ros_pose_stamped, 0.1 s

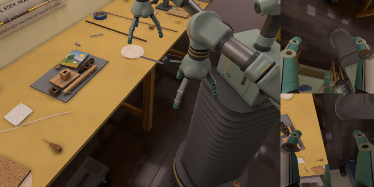R 471 -246 409, 0 0 -100, 0 100 0, 142, tips 0 -82 147, 71 41 147, -71 41 147. L 434 128 389, 0 0 -100, 0 -100 0, 142, tips 0 82 147, 71 -41 147, -71 -41 147. Base. Camera 770 575 921, -23 -66 -71, -94 33 0
right_pose: {position: {x: 0.4711, y: -0.2463, z: 0.4095}, orientation: {x: 0.000, y: -1.000, z: -0.001, w: 0.002}}
right_gripper: {position: 0.1421}
right_thumb: {thumb_x: 0.0000, thumb_y: -0.0818, thumb_z: 0.1467}
right_index: {index_x: 0.0707, index_y: 0.0408, index_z: 0.1467}
right_middle: {middle_x: -0.0707, middle_y: 0.0408, middle_z: 0.1467}
left_pose: {position: {x: 0.4344, y: 0.1282, z: 0.3888}, orientation: {x: -1.000, y: 0.000, z: 0.001, w: 0.001}}
left_gripper: {position: 0.1421}
left_thumb: {thumb_x: 0.0000, thumb_y: 0.0820, thumb_z: 0.1466}
left_index: {index_x: 0.0711, index_y: -0.0410, index_z: 0.1465}
left_middle: {middle_x: -0.0711, middle_y: -0.0411, middle_z: 0.1465}
base: {forward: 0.0000, left: 0.0000, turn_left: 0.000}

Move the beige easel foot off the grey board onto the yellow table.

right_pose: {position: {x: 0.4707, y: -0.2461, z: 0.4098}, orientation: {x: 0.000, y: -1.000, z: -0.001, w: 0.000}}
left_pose: {position: {x: 0.4340, y: 0.1284, z: 0.3890}, orientation: {x: -1.000, y: 0.000, z: 0.000, w: 0.000}}
base: {forward: 0.0288, left: -0.0538, turn_left: 0.080}
